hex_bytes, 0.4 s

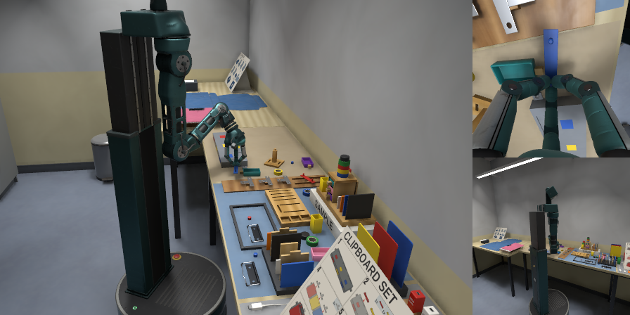R 6 708 1566, 6 100 3, -84 3 54, 2, tips 0 -10 152, 8 5 152, -8 4 152. Base. Camera 1569, 0 40 92, 100 -1 0

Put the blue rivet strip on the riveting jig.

3C19C379E88B7586E6FFF800800800800800800800800800800800800
